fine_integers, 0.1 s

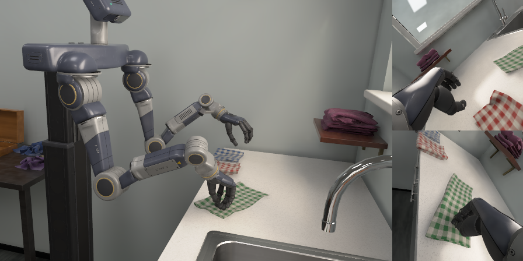R 522 -132 925, 0 1 -100, 59 80 1, 0, tips 13 49 121, 22 49 125, 2 48 124, -13 47 122, -27 49 109. L 540 257 1032, 40 -15 -91, -85 31 -42, 38, tips 15 -20 124, 21 -73 125, 4 -73 125, -13 -74 121, -28 -76 109. Base. Camera 688 -1157 1442, -23 94 -25, 97 25 5
52197,-13163,92471,9820,29827,111,0,1295,4902,12092,2171,4857,12482,217,4766,12447,-1282,4734,12186,-2725,4894,10927,53966,25738,103192,-16334,23317,-5219,3804,1515,-2017,12442,2104,-7302,12505,416,-7340,12536,-1267,-7420,12150,-2761,-7580,10947,0,0,0

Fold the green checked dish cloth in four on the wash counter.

51018,-11865,92213,11653,29248,-51,0,2013,7744,10277,1827,2933,11433,527,3848,11867,-1281,4725,12186,-2717,4890,10927,53996,25742,103183,-16335,23317,-5221,3833,1535,-2045,12444,2101,-7308,12502,420,-7347,12532,-1264,-7427,12146,-2756,-7599,10946,8,4,1
